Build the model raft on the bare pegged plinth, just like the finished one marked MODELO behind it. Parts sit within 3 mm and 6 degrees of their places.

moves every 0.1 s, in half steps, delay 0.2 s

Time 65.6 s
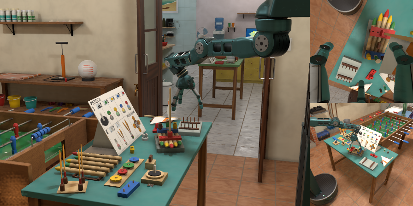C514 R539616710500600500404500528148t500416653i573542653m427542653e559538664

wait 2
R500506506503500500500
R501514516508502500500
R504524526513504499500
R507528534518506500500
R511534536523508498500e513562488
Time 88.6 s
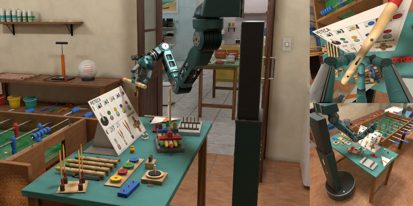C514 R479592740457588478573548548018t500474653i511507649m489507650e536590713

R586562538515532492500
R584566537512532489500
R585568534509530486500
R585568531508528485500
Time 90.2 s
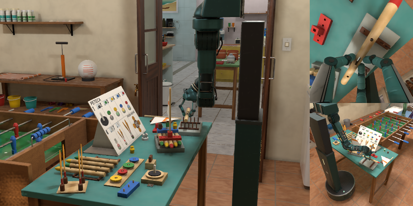C514 R551644768489599504598512484018t500474653i511507649m489506650e564603699

R500500500
hold
hold
hold
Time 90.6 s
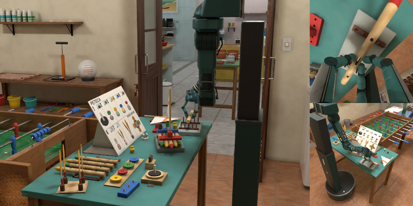C514 R554646768490599502597510480018t500474653i511507649m489506650e565603700

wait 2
R499502499
R500506497501498501500
R500510497
R499512499
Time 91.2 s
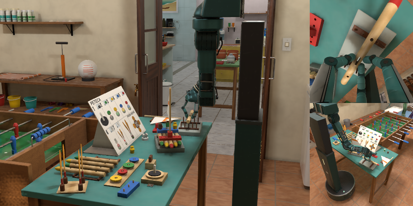C514 R554647768490599502598510480018t500474653i511507649m489506650e565603700

R500512500
R500510500
R500510500
R500512500
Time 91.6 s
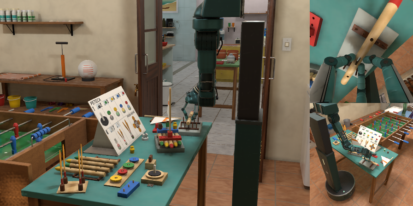C514 R554649768489599503598511481018t500474653i511507649m489506650e565603699

R500512500
R500510500
R500510500
R499510499
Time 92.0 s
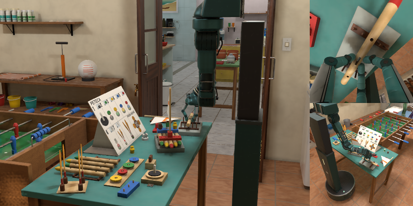C514 R554651768489599503598511481018t500474653i511507649m489506650e565603699

R499512499
R500512500
R500510500
R500510500
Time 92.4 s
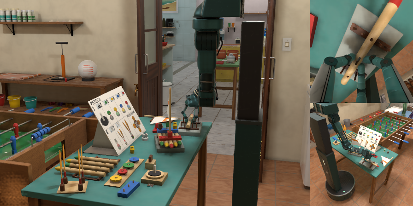C514 R553654768489599503598511481018t500474653i511507649m489506650e565604698

R500508500
hold
hold
hold
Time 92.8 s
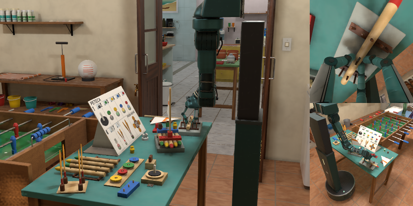C514 R553656768489599503598511481018t500474653i511507649m489506649e565604698

Rt500509496i498499498m502499498
R499500499t500502499i507504502m493504502
Rt500497500i514508503m486508503
Rt500497499i514508503m485508503
Rt500496500i512507502m488507502
Rt500498500i505503501m495503501
Ri501501500m499500500
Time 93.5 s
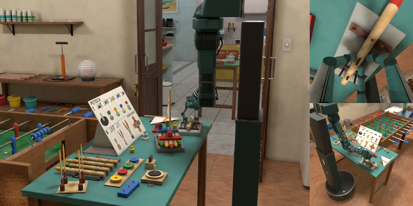C514 R553656768489599503598511481035t500472653i522513652m478513652e565604698

hold
R499500501
hold
R497500500
R497500500
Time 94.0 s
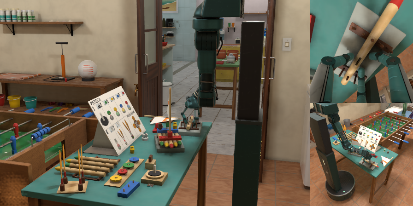C514 R553656768489599503598511481044t500470653i526515652m474515652e565604698

hold
hold
hold
R499496501
R497480500
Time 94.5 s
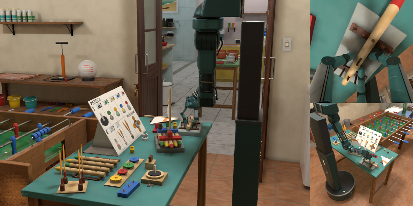C514 R553656768489599503598511481044t500470653i526515652m474515652e565604698

R493462498
R475444493497498497500
R451434488495496494500
R429430484490494495500
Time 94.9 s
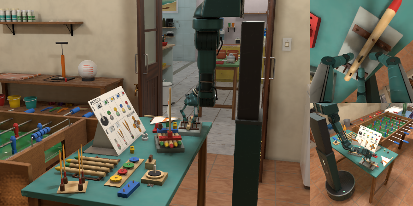C514 R552650768490599503598511481044t500470653i526515652m474515652e565604698

R415434483487492498500
R407440484486490502500
R405446481484490503500
R402452478481488503500
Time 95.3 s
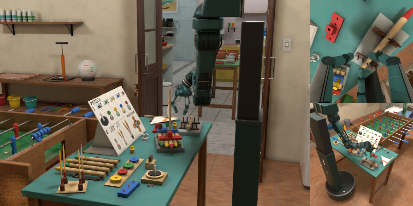C514 R536636764493600496599507485044t500470653i526515652m474515652e559602701

R399456475480488505500
R399458475478488506500
R399458472478486506500
R401460468479484503500
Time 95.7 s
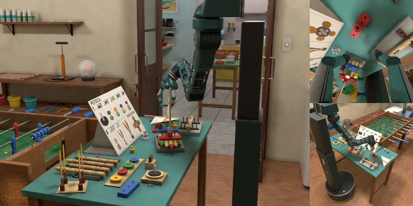C514 R516626759492598482599507493044t500470653i526515652m474515652e550598708

R401460462479484503500
R403462458477484502500
R405462454479482500500
R408462448483482499500
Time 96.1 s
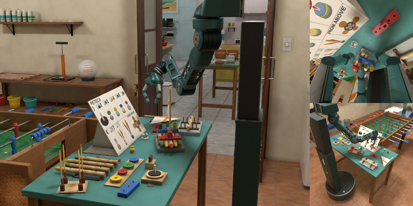C514 R495618751493594466600509503044t500470653i526515652m474515652e540592713

R411462443485482498500
R413464439485480498500
R416466433486480496500
R419470428492478494500
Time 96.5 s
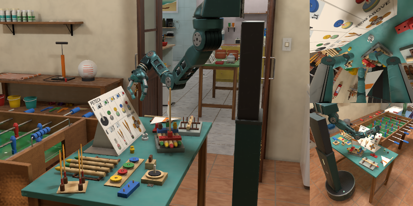C514 R476610739501588453599507515044t500470653i526515652m474515652e527584715

R422474422495476494500
R425480417499476496500
R429484413503476497500
R434490406506474497500
